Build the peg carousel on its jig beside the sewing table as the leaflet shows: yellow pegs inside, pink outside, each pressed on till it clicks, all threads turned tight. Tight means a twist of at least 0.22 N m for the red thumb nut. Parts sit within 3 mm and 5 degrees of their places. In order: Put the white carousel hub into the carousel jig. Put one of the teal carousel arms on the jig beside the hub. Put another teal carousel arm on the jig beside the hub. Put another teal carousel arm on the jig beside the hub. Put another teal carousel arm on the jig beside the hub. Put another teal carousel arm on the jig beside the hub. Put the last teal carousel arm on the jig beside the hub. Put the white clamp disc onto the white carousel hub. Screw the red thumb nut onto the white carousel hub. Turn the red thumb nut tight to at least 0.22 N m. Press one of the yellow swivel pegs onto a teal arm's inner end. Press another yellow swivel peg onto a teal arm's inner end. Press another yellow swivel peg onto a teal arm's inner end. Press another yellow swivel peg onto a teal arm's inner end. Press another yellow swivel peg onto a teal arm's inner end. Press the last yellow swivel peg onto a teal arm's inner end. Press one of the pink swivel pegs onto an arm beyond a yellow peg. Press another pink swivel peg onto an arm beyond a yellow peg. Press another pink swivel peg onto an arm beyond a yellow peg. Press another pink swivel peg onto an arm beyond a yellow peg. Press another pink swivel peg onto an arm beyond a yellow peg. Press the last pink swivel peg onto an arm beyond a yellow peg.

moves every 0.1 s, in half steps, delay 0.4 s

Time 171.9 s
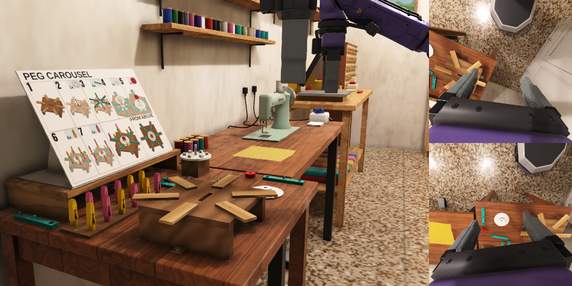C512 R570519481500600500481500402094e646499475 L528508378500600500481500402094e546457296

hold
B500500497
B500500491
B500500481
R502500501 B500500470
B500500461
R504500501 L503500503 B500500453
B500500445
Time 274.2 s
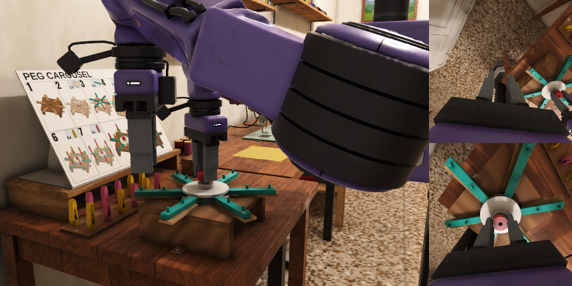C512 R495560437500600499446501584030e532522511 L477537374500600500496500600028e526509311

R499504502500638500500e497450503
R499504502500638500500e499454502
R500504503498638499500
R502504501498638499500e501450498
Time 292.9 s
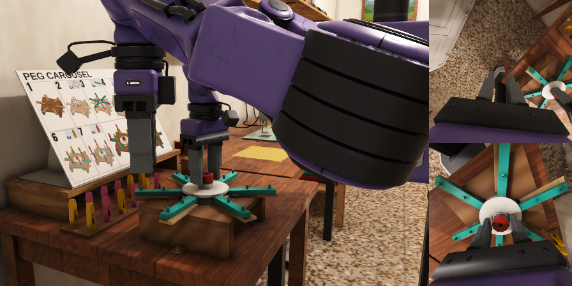C512 R496562437500600500435500424041e536475504 L477537374500600500496500600028e526508311

R500500500500362500500
R500500500500362500500e491556516
R500500500499362502500
R500500500499364502500e495554515
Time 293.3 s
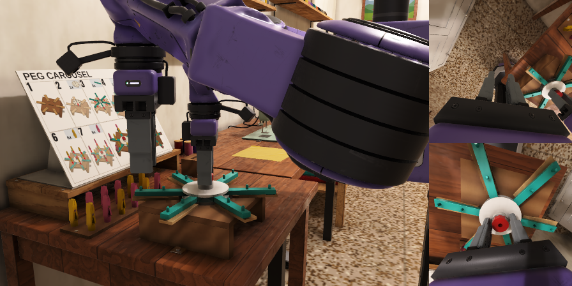C512 R496562437500600500506500400041e533484509 L477537374500600500496500600028e526508311

R500500500500364500500e495558509
R500500500502364501500
R500500500502362501500e497554503
R500500500499362502500
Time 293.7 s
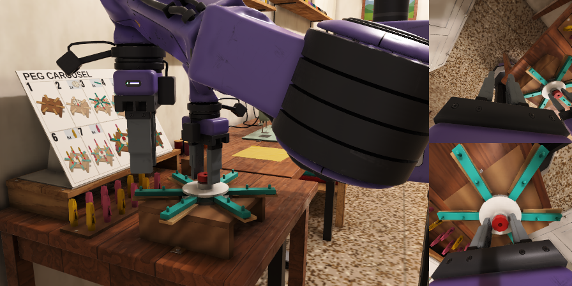C512 R495562437500600500570500428041e532494512 L477537374500600500496500600028e526508311

R502500501500362500500e502556504
R500500503500364500500
R500500500500364500500e503552497
R500500500500364500500
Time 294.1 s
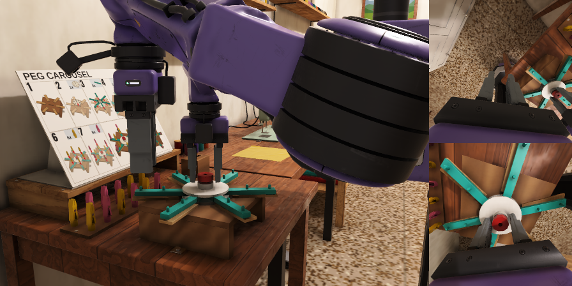C512 R495562437500600500599500511041e531503513 L477537374500600500496500600028e526508311

R501500498499362502500e504552493
R500500500499362502500
R500500500499362502500e506552490
R500498500500362500500e507550485
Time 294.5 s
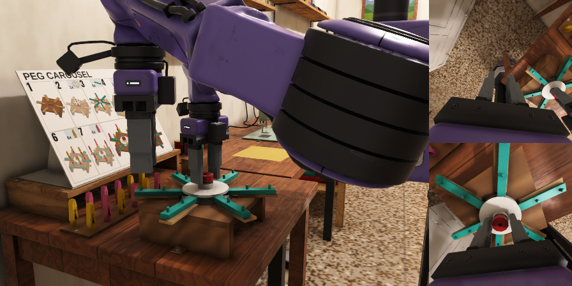C512 R495562437500600500561500579041e531511513 L477537374500600500496500600028e526508311

R500500500500362500500
R500500500500364500500e510550482
R500500500499364502500
R502500501499364502500
